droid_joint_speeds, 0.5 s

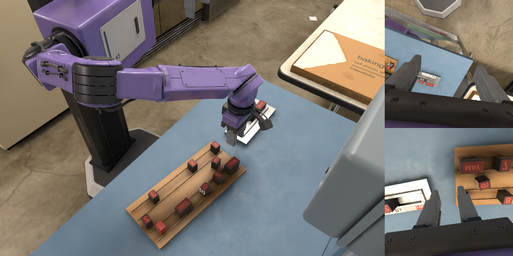R joints 115 20 57 82 -38 -85 -93, 558 -90 90, 1 0 -100, -20 -98 -1, 32. L joints 154 55 71 127 0 -121 111, 298 169 310, 0 0 -100, 0 100 0, 94. Torso joints 652. Camera 698 -629 773, -30 57 -76, 88 47 0

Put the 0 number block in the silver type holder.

[0.09, 0.60, -0.14, 0.22, -0.16, -0.05, -0.29, 0.66, 0.00, 0.00, 0.00, 0.00, 0.00, 0.00, 0.00, 0.00, 0.000]
